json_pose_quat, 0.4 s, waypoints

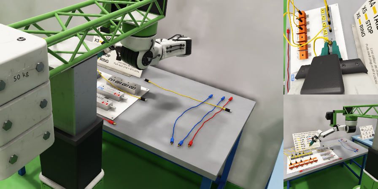R 666 445 1007, 0 71 -71, 100 0 -1, 15. Base. Camera -715 -577 1813, 76 39 -53, 50 -86 8
{"arm": {"position": [0.666, 0.445, 1.007], "rotation": [0.271, -0.654, -0.653, -0.268], "gripper": 0.015}, "base": [0.000, 0.000, 0.000]}

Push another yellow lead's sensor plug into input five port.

{"arm": {"position": [0.665, 0.497, 0.946], "rotation": [0.274, -0.655, -0.649, -0.273], "gripper": 0.001}}
